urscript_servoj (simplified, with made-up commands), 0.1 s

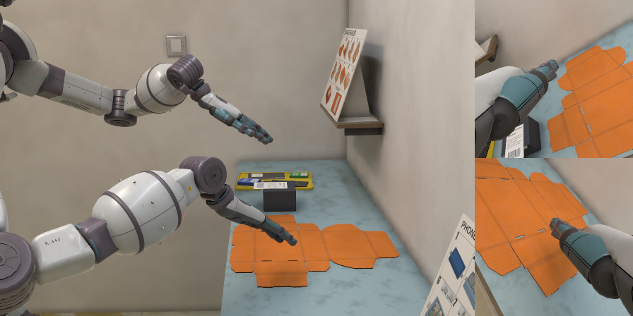R joints 42 42 -26 109 40 -72 14, 680 -253 840, -4 -2 -100, 94 34 -5, 32, tips 72 128 91, 37 172 126, 6 190 126. L joints 76 41 -54 117 41 -91 54, 694 115 1025, -3 1 -100, -100 8 3, 33, tips 73 -128 92, 37 -174 124, 6 -189 126. Torso joints 496. Base. Camera 504 -1457 1388, 14 96 -24, 99 -15 -3
right: servoj([0.7274, 0.7414, -0.4610, 1.9059, 0.7007, -1.2562, 0.2421])
right: rq_move(186)
right: set_thumb([0.072, 0.128, 0.091])
right: set_index([0.037, 0.172, 0.126])
right: set_middle([0.006, 0.190, 0.126])
left: servoj([1.3246, 0.7207, -0.9413, 2.0494, 0.7165, -1.5902, 0.9366])
left: rq_move(183)
left: set_thumb([0.073, -0.128, 0.092])
left: set_index([0.037, -0.174, 0.124])
left: set_middle([0.006, -0.189, 0.126])
set_torso([0.496])
set_base([0.000, 0.000, 0.0000])

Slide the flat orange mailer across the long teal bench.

right: servoj([0.7199, 0.7390, -0.4645, 1.8995, 0.6903, -1.2436, 0.2398])
right: rq_move(184)
right: set_thumb([0.072, 0.128, 0.092])
right: set_index([0.038, 0.177, 0.119])
right: set_middle([0.006, 0.189, 0.126])
left: servoj([1.2399, 0.7470, -0.9437, 2.0200, 0.6729, -1.4863, 0.8885])
left: set_thumb([0.073, -0.127, 0.092])
left: set_index([0.038, -0.177, 0.119])
